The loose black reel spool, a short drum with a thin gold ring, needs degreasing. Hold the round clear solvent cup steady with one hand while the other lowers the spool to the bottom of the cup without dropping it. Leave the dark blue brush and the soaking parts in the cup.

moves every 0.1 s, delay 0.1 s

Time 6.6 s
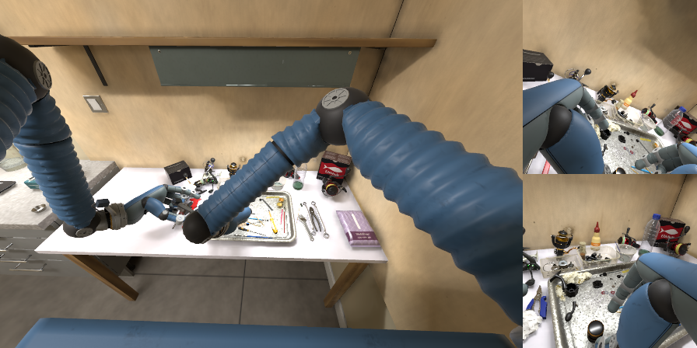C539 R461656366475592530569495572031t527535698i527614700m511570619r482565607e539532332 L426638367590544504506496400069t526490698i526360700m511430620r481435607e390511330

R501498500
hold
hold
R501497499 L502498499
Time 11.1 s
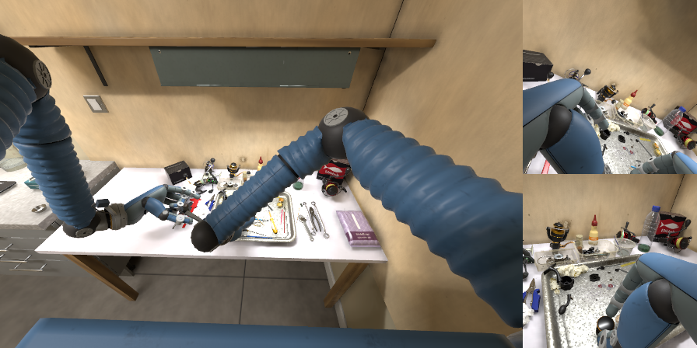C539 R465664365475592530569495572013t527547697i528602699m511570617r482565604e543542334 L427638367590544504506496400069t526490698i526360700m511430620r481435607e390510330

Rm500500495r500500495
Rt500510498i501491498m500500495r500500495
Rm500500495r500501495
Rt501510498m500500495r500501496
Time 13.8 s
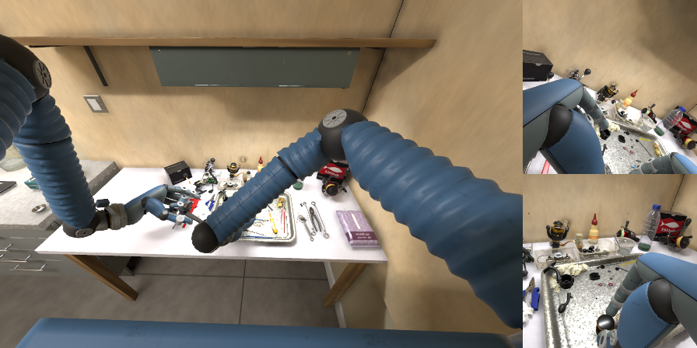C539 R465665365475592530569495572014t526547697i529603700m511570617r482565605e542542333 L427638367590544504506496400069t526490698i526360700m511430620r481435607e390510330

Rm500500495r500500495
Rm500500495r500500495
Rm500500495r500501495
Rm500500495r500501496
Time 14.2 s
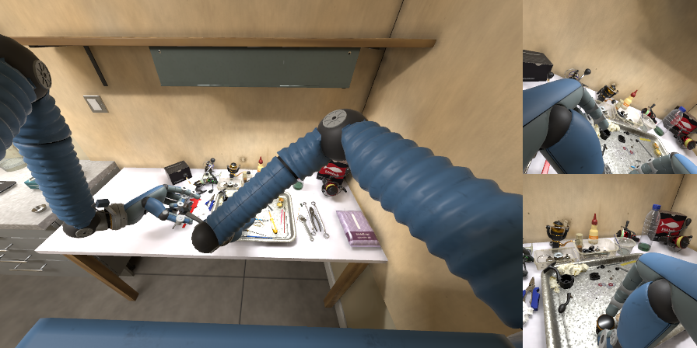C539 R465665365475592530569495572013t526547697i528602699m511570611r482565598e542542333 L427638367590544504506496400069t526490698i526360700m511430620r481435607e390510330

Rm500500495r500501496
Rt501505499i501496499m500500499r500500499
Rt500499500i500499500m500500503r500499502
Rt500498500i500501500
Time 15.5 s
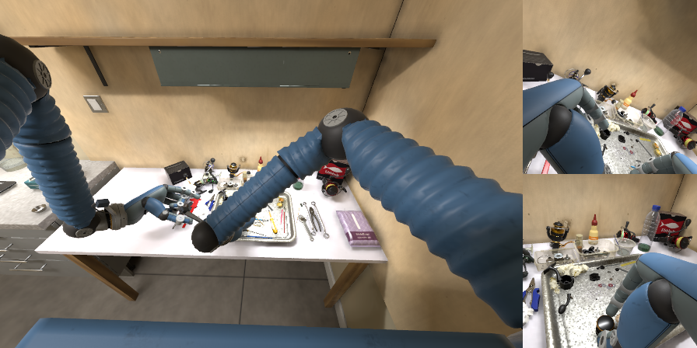C539 R465665365475592530569495572014t526546698i528604700m511570618r482565605e543542333 L427638367590544504506496400069t526490698i526360700m511430620r481435607e390510330

Rt501505499i501495499m500500498r500500498
Rt501509498i501491498m500499495r500500495
Ri501490497
Rt501511497i501489497m500500495r500500495
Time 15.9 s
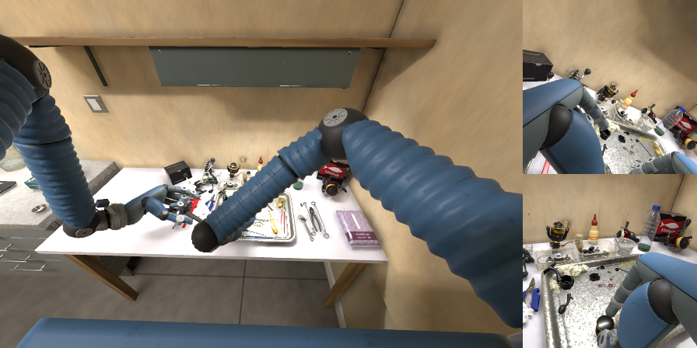C539 R465665365475592530569495572013t526547698i528602700m511570616r482565603e543542334 L427638367590544504506496400069t526490698i526360700m511430620r481435607e390510330

Rt501511498m500500495r500500495
Rm500500495
Rm500500495r500501496
Rm500500495r500501496
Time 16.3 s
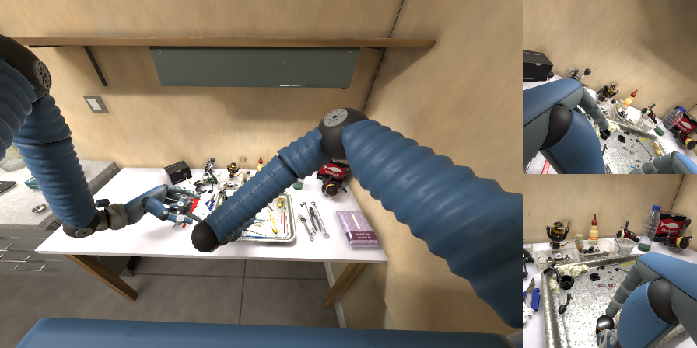C539 R465665365475592530569495572012t526547698i528602700m511570610r482565597e543542334 L427638367590544504506496400069t526490698i526360700m511430620r481435607e390510330

R503493501500499500500 L505501501500498500500
R505484505500497499500m500500495r500501496 L513507504500496501500
R511471513499494497500 L526515510500492501500
R517459522498492495500m500501497r500502497 L540521516501487501500
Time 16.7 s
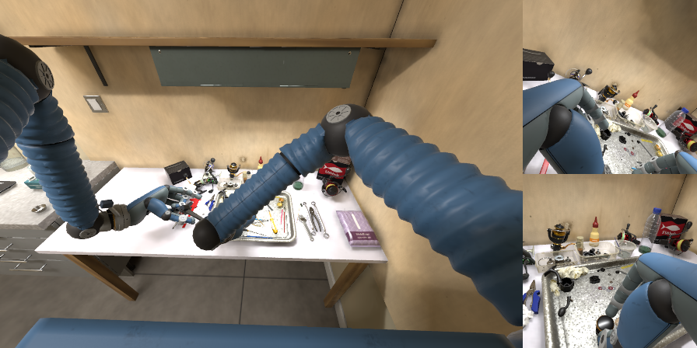C539 R466662366475592530567494574013t526547698i528602700m511570604r482566592e544540334 L429640368589545506509496400069t526490698i526360700m511430620r481435607e391511330

R523453531497490494500m500502498r500502498 L549523522501483501500e524522514
R526453536497490494500 L554520524501481501500
R530458540497489493500e543466499 L556515526500479501500
R532462543498489493500e541470497 L557510527500479501500
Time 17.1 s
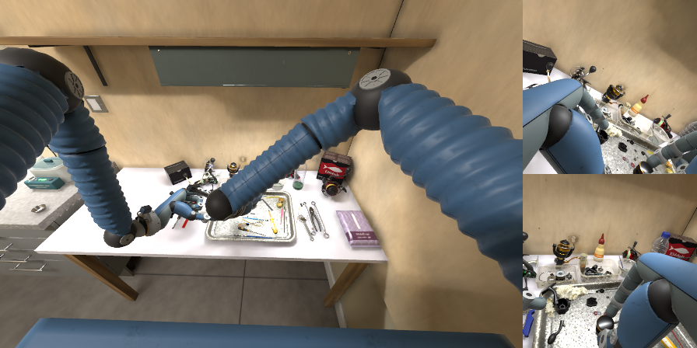C539 R474647377479595524557492582014t526547698i528602700m512572601r482569590e555525334 L446648378586545525529497404069t526490698i526360700m511430620r481435607e398517334

R534468546498489494500e540475496 L558505529500478501500
R535473547498490494500e537481496 L558501530500478501500
R537479548498490494500 L558497531500478501500
R538483550499490494500 L558494531500479501500
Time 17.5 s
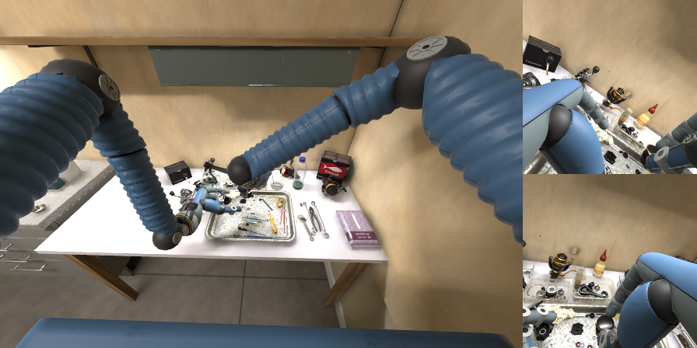C539 R485636393484597517544492589014t526547698i528602700m512572601r482569590e569514332 L465650390576545547554498416069t526490698i526360700m511430620r481435607e412521338

R539489550499490494500 L558493532500479501500e556506503
R539494550500489494500 L559493532500479501500e560509500
R540500550500489494500 L560494533501479501500e559514499
R540506549500489494500 L560496533501479501500
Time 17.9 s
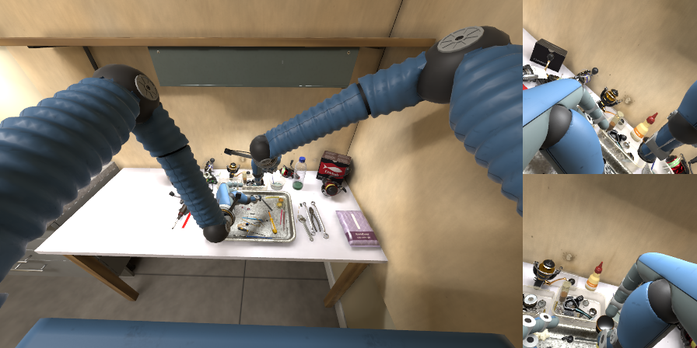C538 R501628414490599512528492596014t526547698i528602700m512572601r482569590e584505335 L486644406559546567576498435069t526490698i526360700m511430620r481435607e435518340

R539512547499489494500 L559499533501479501500
R538518545500489493500 L559505532500479501500
R535524540500489493500 L555510529500481500500e541556496
R530527533501490494500e500522505 L549514526501483500500e532563495
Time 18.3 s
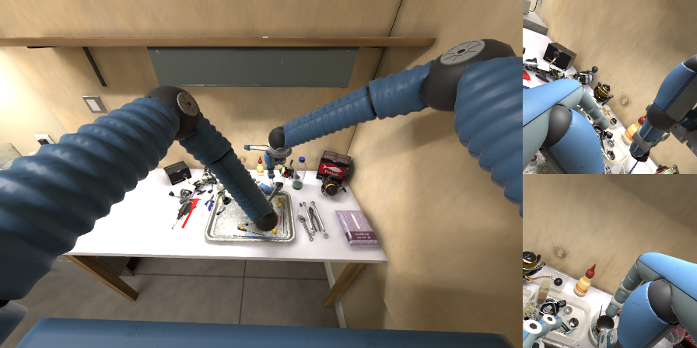C538 R515633431497600507513494599014t526547698i528602700m512572601r482569590e589509335 L506645419538546580590500457069t526490698i526360700m511430620r481435607e455527339

R522525524501492495500e501531507 L536514519501487500500e520561495
R513519514502494496500 L524510513501492499500e513549495
R506512506 L511506506501497499500
R501505501502499499500 L504501503
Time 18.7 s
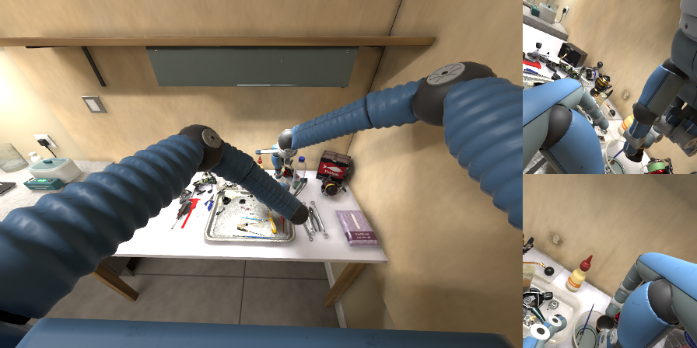C538 R522642439503600505502495600014t526547698i528602700m512572601r482569590e589517337 L518651426523547585596500473069t526490698i526360700m511430620r481435607e464546337

R499500499
hold
hold
L499499499
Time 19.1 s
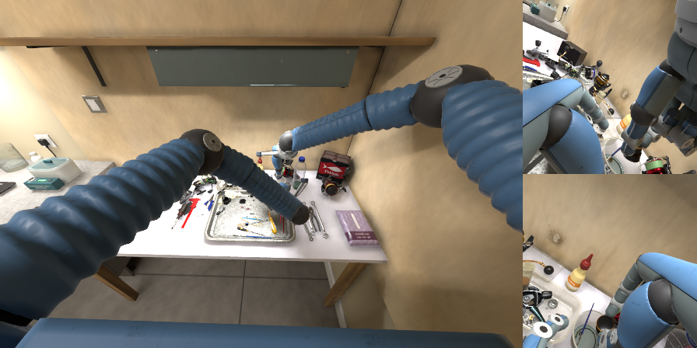C538 R523643440503600507501493600014t526547698i528602700m512572601r482569590e590518337 L518651427524546585596500473069t526490698i526360700m511430620r481435607e465549337

hold
hold
R498498498 L498498499
R497498498 L497498499
hold
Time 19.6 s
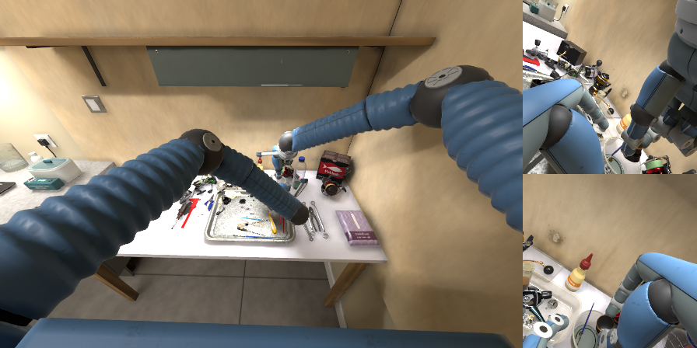C538 R523643440503600507502493600014t526547698i528602700m512572601r482569590e590518337 L518651427525546585596500472069t526490698i526360700m511430620r481435607e464549337

hold
hold
L500500501
L501501504t500497500i500503500m500500498r500500498
